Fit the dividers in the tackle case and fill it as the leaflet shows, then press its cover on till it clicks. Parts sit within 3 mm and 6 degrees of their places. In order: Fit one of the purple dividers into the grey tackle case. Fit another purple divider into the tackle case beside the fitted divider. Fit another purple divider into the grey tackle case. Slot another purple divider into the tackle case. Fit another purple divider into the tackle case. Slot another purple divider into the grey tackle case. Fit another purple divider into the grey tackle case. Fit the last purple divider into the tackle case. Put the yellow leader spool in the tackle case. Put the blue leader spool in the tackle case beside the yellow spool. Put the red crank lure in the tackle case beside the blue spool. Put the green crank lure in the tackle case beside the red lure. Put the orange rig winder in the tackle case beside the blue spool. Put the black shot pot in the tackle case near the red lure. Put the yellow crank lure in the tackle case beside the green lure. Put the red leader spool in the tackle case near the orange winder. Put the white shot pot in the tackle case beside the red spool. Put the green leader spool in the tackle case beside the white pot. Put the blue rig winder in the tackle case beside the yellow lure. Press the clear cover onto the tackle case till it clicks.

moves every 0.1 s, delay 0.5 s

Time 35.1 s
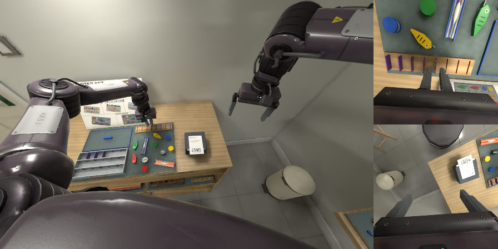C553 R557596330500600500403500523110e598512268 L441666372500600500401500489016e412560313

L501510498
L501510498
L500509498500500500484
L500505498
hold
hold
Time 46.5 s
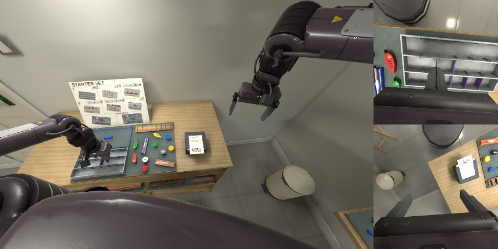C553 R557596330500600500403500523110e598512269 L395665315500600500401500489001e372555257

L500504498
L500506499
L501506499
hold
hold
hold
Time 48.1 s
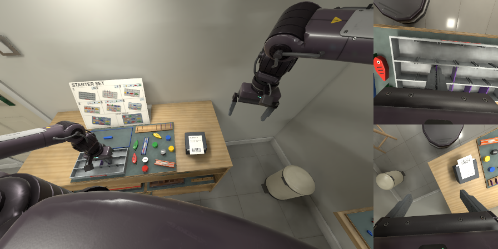C553 R557596330500600500403500523110e598512269 L394673314500600500401500489001e373555261

L500494498
L501489499
L504484502
L508480506
L515482513
L523487520
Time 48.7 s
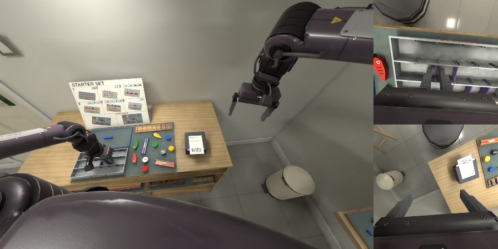C553 R557596330500600500403500523110e598512269 L394673314500600500401500489016e373555261

L531493528
L537498534
L543499540
L547499542
L548499543e535501556
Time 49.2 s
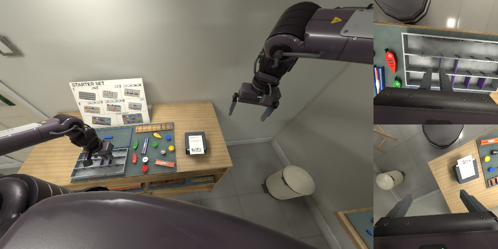C553 R557596330500600500403500523110e598512269 L398665317500600500401500489016e373555260

L547499543
L547498544
L547500542
L544502540
L540502536
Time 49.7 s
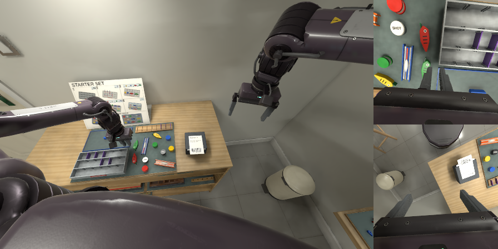C553 R557596330500600500403500523110e598512268 L419664337500600500401500489016e382556285

L533502529
L525502522e539506518
L517501514e529504512
L510500508e518503505
L504500503
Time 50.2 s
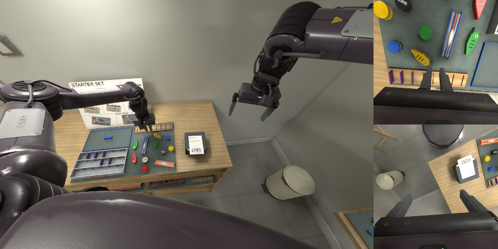C553 R557596330500600500403500523110e598512268 L444665362500600500401500488016e406559309

hold
hold
hold
hold
hold
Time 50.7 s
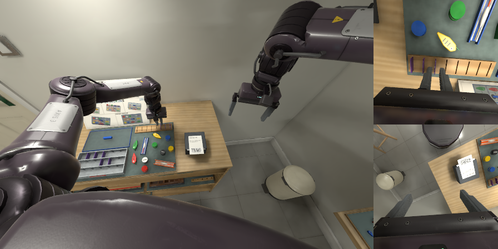C553 R557596330500600500403500523110e597512268 L456666373500600500401500489016e422561317

L500503498
L499508497
L499511497
L500510499
L501510499
L501509498500500500484
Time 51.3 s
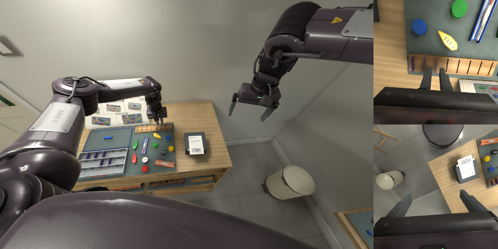C553 R557596330500600500403500523110e598512268 L457666374500600500401500489016e423562317

L500505498
hold
hold
hold
hold
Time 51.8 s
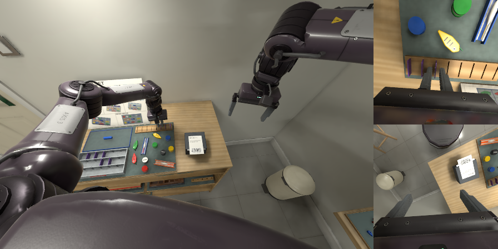C553 R557596330500600500403500523110e598512268 L457672374500600500401500489016e424565317

L500498498
L500493498
L500486498
L497480496
L493476493
L486478487
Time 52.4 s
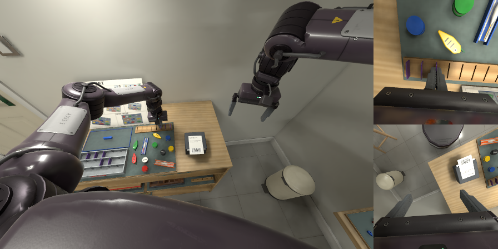C553 R557596330500600500403500523110e598512268 L456674374500600500401500489001e425566317

L479484481e476487492
L471491475
L464497470
L458500465
L455499462
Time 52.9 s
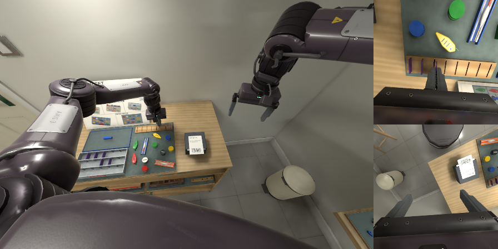C553 R557596330500600500403500523110e598512268 L455666372500600500401500489001e419562316

L453499461
L454499461
L455499462
L455499462
L454499462
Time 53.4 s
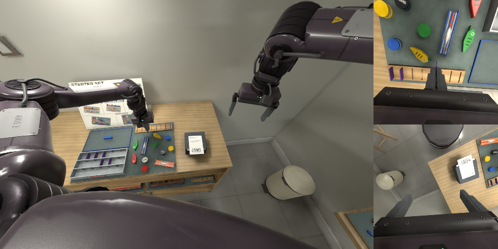C553 R557596330500600500403500523110e598512268 L438662358500600500401500489001e399556305

L454499462
L455499462
L455500462
L454501461e493500456
L455501462e496501458
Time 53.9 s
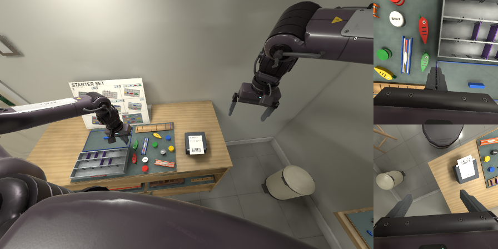C553 R557596330500600500403500523110e598512268 L412662338500600500401500489001e380555281

L458502464e499500466
L462504468e501498472
L469506473
L476505480
L484503486
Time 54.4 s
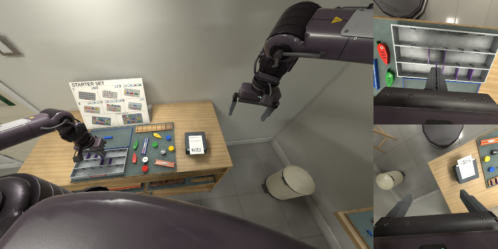C553 R557596330500600500403500523110e598512269 L386661317500600500401500489001e372554254

L491502492
L496501495
hold
hold
hold
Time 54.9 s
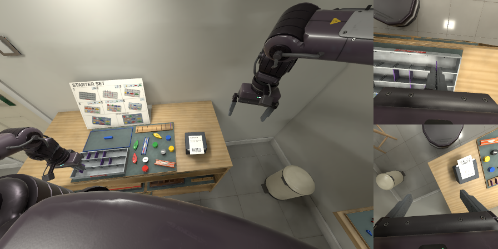C553 R557596331500600500403500523110e598512269 L367665301500600500401500489001e372554240

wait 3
L501499500
hold
L501499499
hold
hold
L501501499
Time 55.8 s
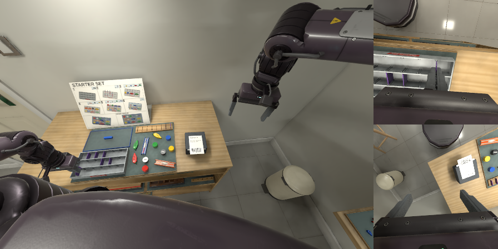C553 R557596331500600500403500523110e598512269 L364666299500600500401500489001e372553238

L501503499
L501505499
L500505498
L500503498
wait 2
L501499499
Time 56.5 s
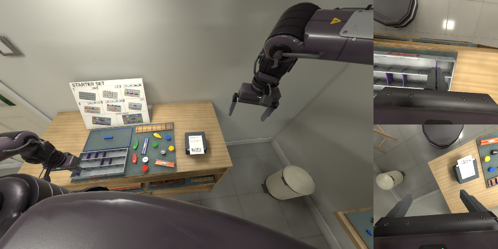C553 R557596331500600500403500523110e598512269 L364667299500600500401500489001e372553239

L501500499
L501504499
L501508499
L501510499
L501509499500500500515
L501505499
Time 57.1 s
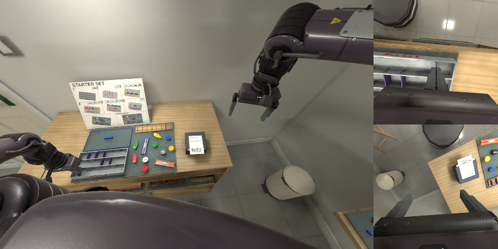C553 R557596330500600500403500523110e598512269 L364669299500600500401500489001e372553240

hold
hold
hold
L500499499
hold
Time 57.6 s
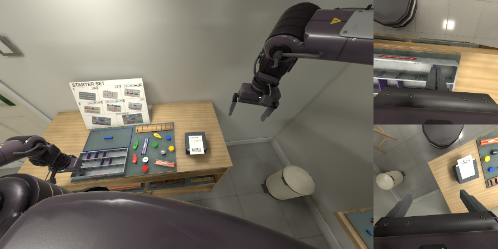C553 R557596331500600500403500523110e598512269 L364673299500600500401500489001e372554243

L501494499
L502489499
L504484501
L508480504e501501492
L516482510
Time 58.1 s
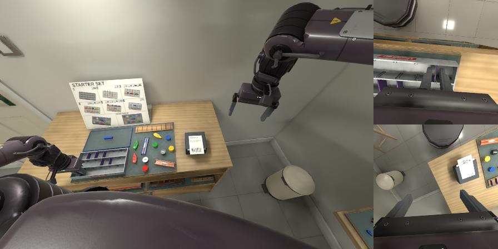C553 R557596330500600500403500523110e598512269 L364674299500600500401500489016e372554244

L524487517
L533493524
L540498529
L546499533
L550499535
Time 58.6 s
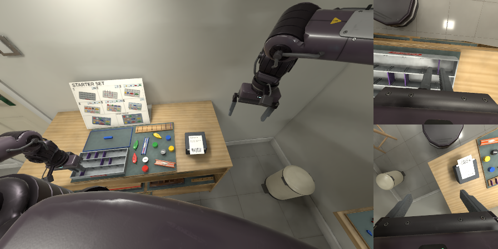C553 R557596330500600500403500523110e598512269 L366666301500600500401500488016e372554240

L551499536
L551499536
L551499536
L551499536
L551499537e529499554
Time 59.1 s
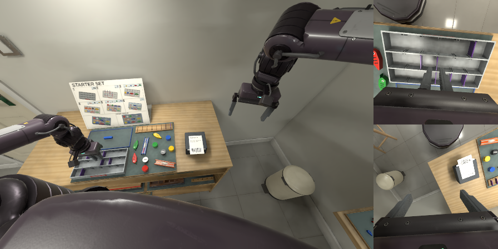C553 R557596331500600500403500523110e598512269 L387664317500600500401500489016e372554253

L550498536
L550497537
L551499535
L551500536501500500500
L550501536
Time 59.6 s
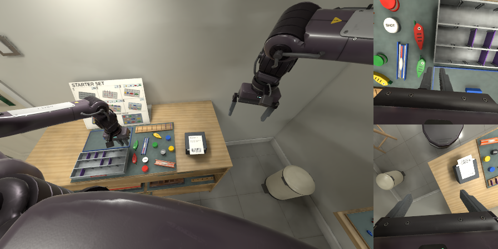C553 R557596330500600500403500523110e598512269 L416664338500600499401500489016e380556281

L547501534e553506533
L543502530
L535502524
L527502518
L518501512
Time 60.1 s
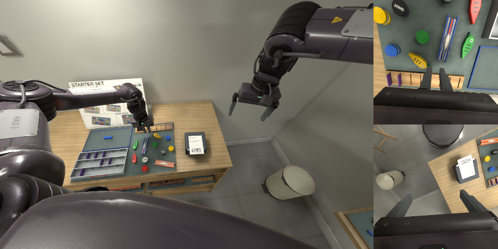C553 R557596330500600500403500523110e598512268 L443664359500600500401500488016e401557306

L511501506
hold
L501499499
hold
hold
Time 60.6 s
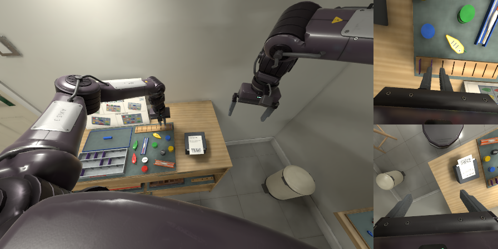C553 R557596330500600500403500523110e597512268 L462666373500600500401500488016e424561318

hold
hold
L499499498
L498499498
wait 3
L500504498
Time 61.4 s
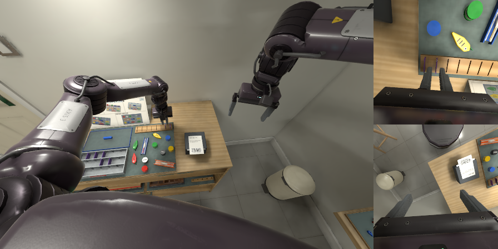C553 R557596330500600500403500523110e598512268 L465666375500600500401500488016e428562319

L501509498
L501511497
L500510498
L500509499
L500509498500500500484
L500505498
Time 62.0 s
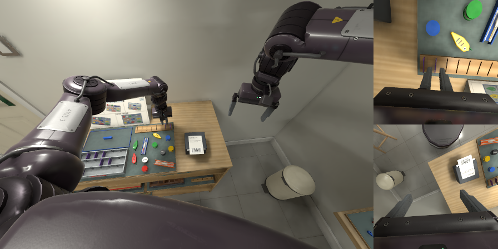C553 R557596330500600500403500523110e598512268 L464667375500600500401500488016e428562319

hold
hold
hold
hold
hold
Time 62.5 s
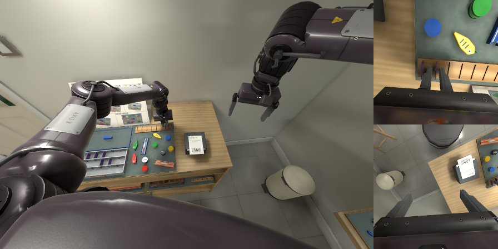C553 R557596330500600500403500523110e598512268 L464673374500600500401500488016e431566318

L500493499
L500486498
L497480496
L492477492e488486500
L486479487e481485497
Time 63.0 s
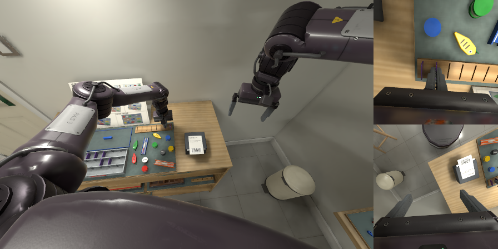C553 R557596330500600500403500523110e598512268 L464674374500600500401500489001e431566318

L479484481
L471491474
L465496470
L459499466
L456500463
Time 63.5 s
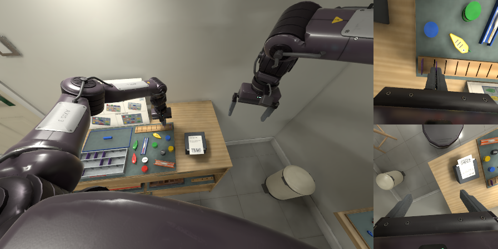C553 R557596330500600500403500523110e597512268 L463666373500600500401500489001e425561318

L456500461e462494470
L456499461
L456499462
L456499462
L456499462
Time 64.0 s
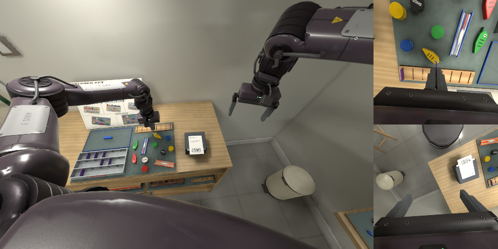C553 R557596330500600500403500523110e598512268 L446662359500600500401500488001e404557308

L455499462
L456499462
L456499462
L456500461e490502451
L457502462e493503453
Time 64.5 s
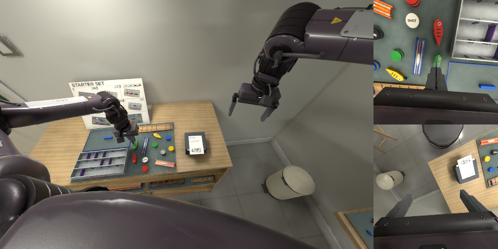C553 R557596330500600500403500523110e598512268 L421662338500600500401500489001e383555286

L460503465
L463504468
L469505474
L476505480
L485504486
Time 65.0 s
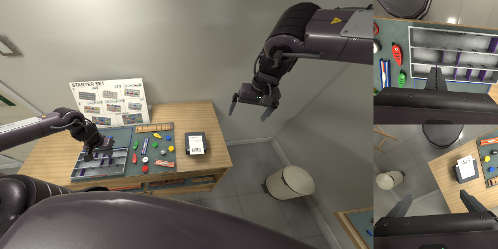C553 R557596330500600500403500523110e598512269 L396662318500600500401500488001e372555257

L492502491
L496500495
hold
L501499499
hold
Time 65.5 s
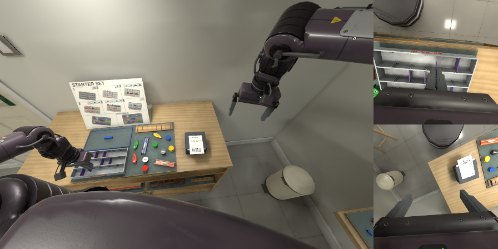C553 R557596331500600500403500523110e598512269 L377665302500600500401500489001e372554240

hold
hold
hold
L502499499
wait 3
L500501500
